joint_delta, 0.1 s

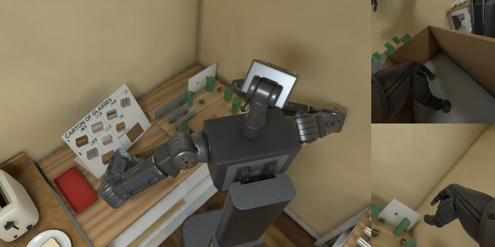R joints 31 59 -60 129 -27 -48 84, 515 -148 1167, 69 19 -70, 68 18 71, 15, tips 13 20 104, 13 59 105, 5 36 62, -8 34 56, -18 33 50. L joints -14 59 -18 85 102 -62 -92, 276 361 884, -16 -5 -99, -22 98 -1, 45, tips 13 0 105, 13 -78 105, 5 -36 62, -8 -34 56, -18 -33 50. Torso joints 933. Base. Camera -378 305 2173, 58 -13 -81, -21 -98 0

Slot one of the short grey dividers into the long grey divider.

R500500500500501500500499t500499500i500500500m500500500r500500500l500500500 L481532508536519511518500t500500500i500500500m500500500r500500500l500500500 B500500500
